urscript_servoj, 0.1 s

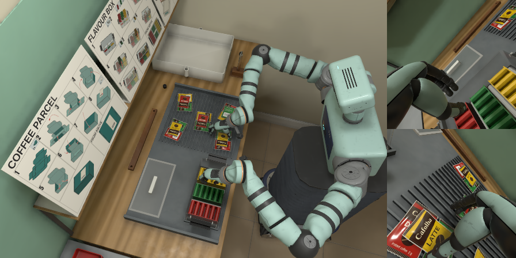R joints 101 46 -91 106 83 -90 129, 548 -72 52, -9 2 -100, 98 -19 -9, 79, tips 12 -7 104, 18 85 106, 3 85 105. L joints 85 74 -57 108 93 -82 70, 591 218 188, 0 0 -100, -98 20 0, 22, tips 13 -22 104, 18 -57 105, 3 -57 105. Torso joints 154. Base. Camera 655 699 1343, 1 -52 -85, -100 -7 2
servoj([1.7541, 0.8045, -1.5906, 1.8581, 1.4413, -1.5775, 2.2474]) # right
rq_move(4) # right
set_thumb([0.012, -0.007, 0.104]) # right
set_index([0.018, 0.085, 0.106]) # right
set_middle([0.003, 0.085, 0.105]) # right
servoj([1.4911, 1.2913, -1.0002, 1.8858, 1.6263, -1.4259, 1.2154]) # left
rq_move(185) # left
set_thumb([0.013, -0.022, 0.104]) # left
set_index([0.018, -0.057, 0.105]) # left
set_middle([0.003, -0.057, 0.105]) # left
set_torso([0.154])
set_base([0.000, 0.000, 0.0000])

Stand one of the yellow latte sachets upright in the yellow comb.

servoj([1.7447, 0.8012, -1.5908, 1.8496, 1.4390, -1.5686, 2.2385]) # right
rq_move(5) # right
rq_move(186) # left
set_base([0.000, 0.000, 0.0002])
